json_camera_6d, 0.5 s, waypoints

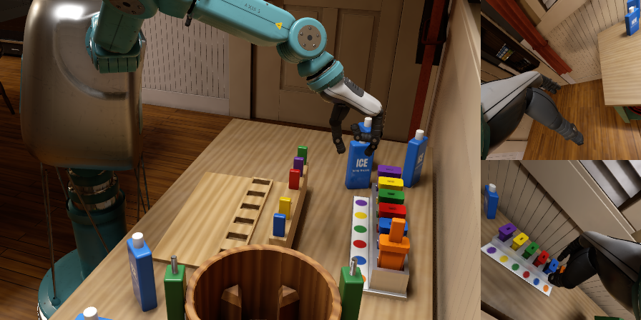R 210 -22 868, 3 88 47, 97 10 -24, 19, tips 15 23 124, 16 70 125, 6 43 74. L -103 -425 1457, 0 88 48, -96 14 -26, 96, tips 15 12 123, 21 -106 124, 4 -106 125. Base. Camera 628, 0 -88 -48
{"right": {"position": [0.210, -0.022, 0.868], "rotation": [0.254, -0.464, 0.849, 0.967, 0.099, -0.236], "gripper": 0.019, "thumb": [0.015, 0.023, 0.124], "index": [0.016, 0.070, 0.125], "middle": [0.006, 0.043, 0.074]}, "left": {"position": [-0.103, -0.425, 1.457], "rotation": [0.290, 0.459, -0.840, -0.957, 0.136, -0.256], "gripper": 0.096, "thumb": [0.015, 0.012, 0.123], "index": [0.021, -0.106, 0.124], "middle": [0.004, -0.106, 0.125]}, "base": [0.000, 0.000, 0.000]}

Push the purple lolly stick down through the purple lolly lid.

{"right": {"position": [0.145, -0.055, 0.988], "rotation": [0.263, -0.466, 0.845, 0.965, 0.126, -0.231], "gripper": 0.019, "thumb": [0.015, 0.023, 0.124], "index": [0.016, 0.070, 0.125], "middle": [0.006, 0.044, 0.073]}, "left": {"position": [-0.103, -0.425, 1.457], "rotation": [0.289, 0.459, -0.840, -0.957, 0.136, -0.255], "gripper": 0.096, "thumb": [0.015, 0.012, 0.123], "index": [0.021, -0.106, 0.124], "middle": [0.004, -0.106, 0.125]}, "base": [0.000, 0.000, 0.000]}
